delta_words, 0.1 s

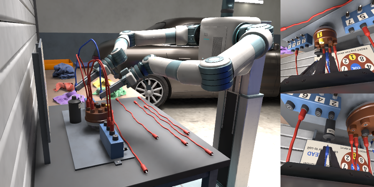R -300 285 1066, -74 54 -39, 46 0 -89, 14. L -164 296 987, -84 54 -4, 5 0 -100, 14. Base. Camera 471, 1 28 96, 100 -2 0

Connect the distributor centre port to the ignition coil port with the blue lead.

R left 13 down 6 near 7 tipaway 0 close 14 L left 16 down 8 near 1 tipaway 0 close 14 B500500500
